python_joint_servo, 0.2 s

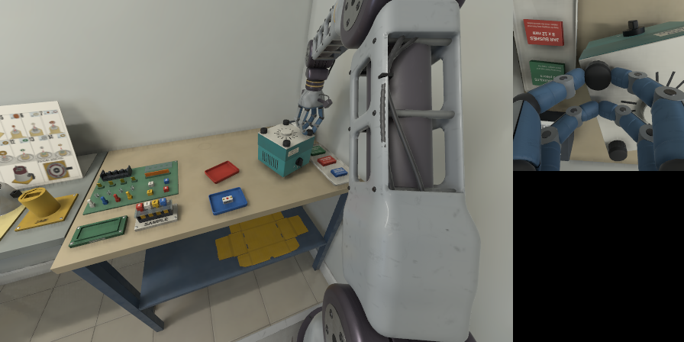R joints 23 35 77 0 68 -120, 899 -249 170, 0 0 -100, -13 99 0, 22, tips 19 -19 146, 18 19 147, -18 5 142, -18 -6 142. Torso joints 319. Base. Head -19 39. Camera 321 162 503, 74 -26 -63, -33 -94 0
arm.servo_j([0.398, 0.610, 1.344, -0.004, 1.187, -2.098])
arm.gripper.move(0.022)
arm.move_thumb(0.019, -0.019, 0.146)
arm.move_index(0.018, 0.019, 0.147)
arm.move_middle(-0.018, 0.005, 0.142)
arm.move_ring(-0.018, -0.006, 0.142)
torso.move(0.319)
base.move(0.000, 0.000, 0.000)
head.move(-0.334, 0.677)

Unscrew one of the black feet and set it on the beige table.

arm.servo_j([0.388, 0.593, 1.372, -0.002, 1.173, -2.595])
arm.gripper.move(0.007)
arm.move_thumb(0.019, -0.001, 0.139)
arm.move_index(0.018, -0.007, 0.135)
arm.move_middle(-0.018, -0.006, 0.137)
arm.move_ring(-0.018, 0.005, 0.136)
